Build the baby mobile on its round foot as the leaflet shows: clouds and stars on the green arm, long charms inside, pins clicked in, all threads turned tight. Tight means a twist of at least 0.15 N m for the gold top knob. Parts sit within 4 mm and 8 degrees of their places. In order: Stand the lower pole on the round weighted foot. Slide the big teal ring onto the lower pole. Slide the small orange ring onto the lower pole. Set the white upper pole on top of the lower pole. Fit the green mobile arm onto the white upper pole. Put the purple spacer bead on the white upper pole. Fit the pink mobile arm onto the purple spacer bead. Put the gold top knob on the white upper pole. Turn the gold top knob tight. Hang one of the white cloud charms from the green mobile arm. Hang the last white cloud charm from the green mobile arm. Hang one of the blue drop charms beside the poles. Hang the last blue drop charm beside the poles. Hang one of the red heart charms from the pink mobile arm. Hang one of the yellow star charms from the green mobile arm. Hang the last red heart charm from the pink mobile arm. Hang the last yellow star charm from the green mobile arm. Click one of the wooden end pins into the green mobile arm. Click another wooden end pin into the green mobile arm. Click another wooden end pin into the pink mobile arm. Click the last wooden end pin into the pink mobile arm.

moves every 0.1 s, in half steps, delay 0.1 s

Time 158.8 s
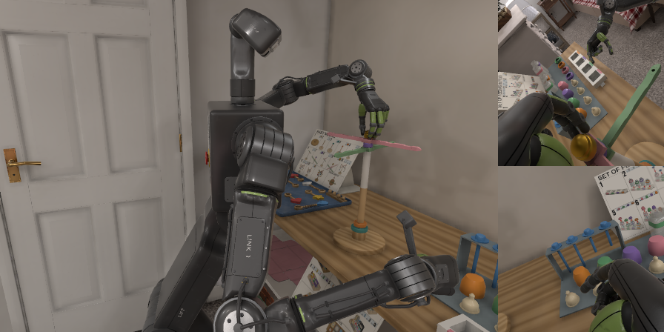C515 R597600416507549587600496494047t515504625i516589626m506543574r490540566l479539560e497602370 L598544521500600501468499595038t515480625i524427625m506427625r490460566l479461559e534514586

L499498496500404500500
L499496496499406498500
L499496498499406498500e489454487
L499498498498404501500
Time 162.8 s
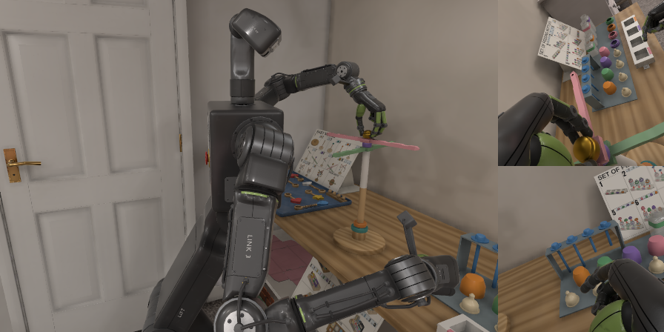C515 R598601416507549587600496494047t515504625i516589626m506543574r490540566l479539560e497602370 L598544521500600501437499578023t515474624i525436626m506435624r490457556l478458551e528511588

L498498501500598500500
L497496499500596500500e563510458
L497496499500596500500
L498498501500598500500
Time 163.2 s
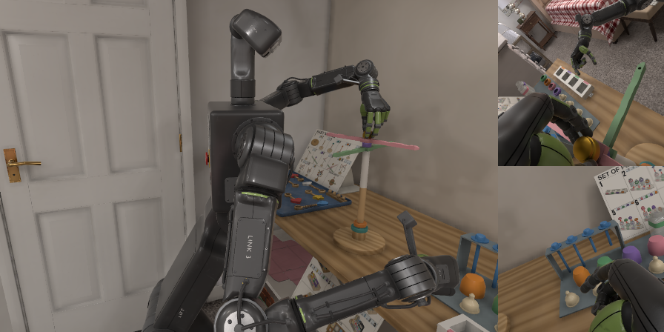C515 R598601416507549587600496494047t515504625i516589626m506543574r490540566l479539560e497602370 L598544521500600500505500600023t515474624i525436626m506435624r490457556l478458551e539515582

L498496501500588500500e560500440
L497496499502552499500
L497496499502518499500t502481495i497513496m500505499
Lt502484496i497512497m500504499
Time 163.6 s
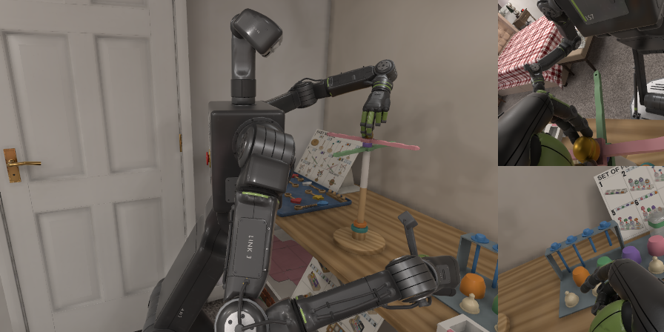C515 R598601415507549587600496494047t515504625i516589626m506543574r490540566l479539560e497602370 L598544520499600499553501585023t515474624i525436626m506435624r490457556l478458551e551516572

Lt502485496i497511497
hold
L498498501t502485496
hold
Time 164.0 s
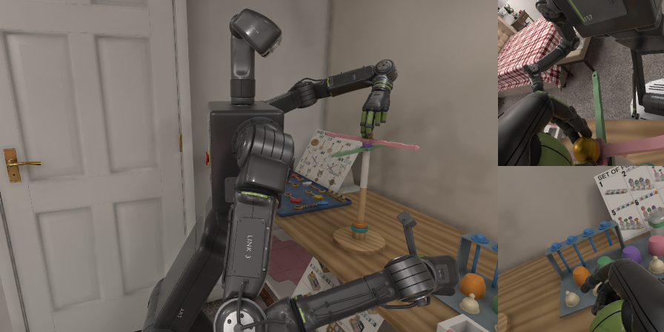C515 R598601416507549587600496494047t515504625i516589626m506543574r490540566l479539560e497602370 L598544521499600499553501584024t514474624i524435626m506435625r490457556l478458551e551516571

L498496501
L498496501
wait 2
Lt501489498i499508498m500503499
Lt500497500i500502500m500501500
Lt500501500i500499500m500499500
Lt500503500i500497500m500496500
Lt500505499i499494499m500494500
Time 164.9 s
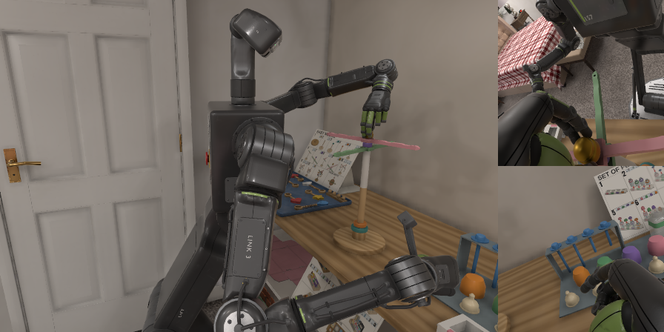C515 R598601416507549587600496494047t515504625i516589626m506543574r490540566l479539560e497602370 L598544521499600499553501585027t514476625i524434627m506434625r490457556l478458551e552516571

Lt501506499i499490499m500492500r500501502l500501501
Lt501503500i500494499m500496500r500502506l501502505
Lt501500500r500501504l500502504
L498500501500490500500i500501500r500503504
